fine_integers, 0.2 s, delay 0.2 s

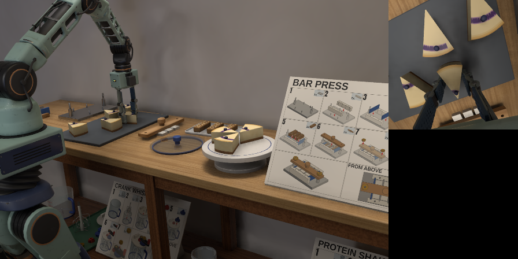R 591 137 41, 0 0 -100, 100 -9 0, 42. Base. Camera -711 -1234 538, 75 60 -29, 61 -79 -8
59119,13741,4067,23221,21143,-58,4209,0,0,0

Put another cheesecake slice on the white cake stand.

59117,13739,5967,23219,21138,-66,4117,0,-12,0
